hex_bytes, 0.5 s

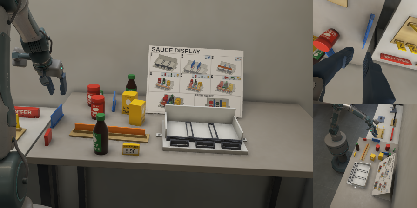R -371 449 1172, 4 87 50, -100 0 7, 30. Base. Camera 581, 2 38 92, 100 -5 0

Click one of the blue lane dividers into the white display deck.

9097FD9C3800800800A99800800800
